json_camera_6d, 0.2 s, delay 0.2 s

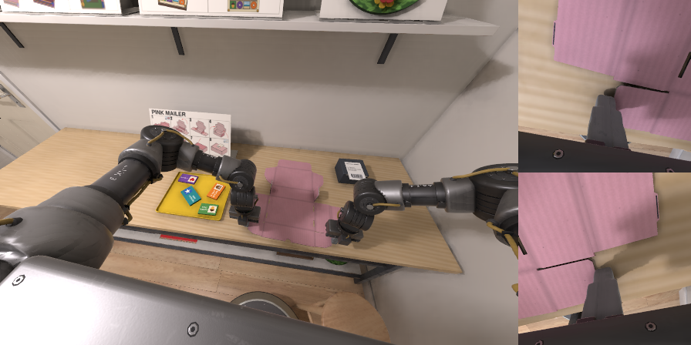R 297 268 680, 1 66 75, 98 15 -14, 0. L -53 212 718, -1 66 75, 98 15 -12, 0. Base. Head 11 49. Camera 700, 0 -66 -75
{"right": {"position": [0.297, 0.268, 0.680], "rotation": [0.200, -0.734, 0.649, 0.980, 0.146, -0.136], "gripper": 0.000}, "left": {"position": [-0.053, 0.212, 0.718], "rotation": [0.196, -0.737, 0.647, 0.980, 0.154, -0.122], "gripper": 0.000}, "base": [0.000, 0.000, 0.000], "head": [0.196, 0.850]}

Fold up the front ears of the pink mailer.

{"right": {"position": [0.294, 0.267, 0.680], "rotation": [0.200, -0.734, 0.649, 0.980, 0.152, -0.130], "gripper": 0.001}, "left": {"position": [-0.037, 0.197, 0.696], "rotation": [0.196, -0.736, 0.648, 0.978, 0.101, -0.181], "gripper": 0.000}, "base": [0.000, 0.000, 0.000], "head": [0.195, 0.850]}
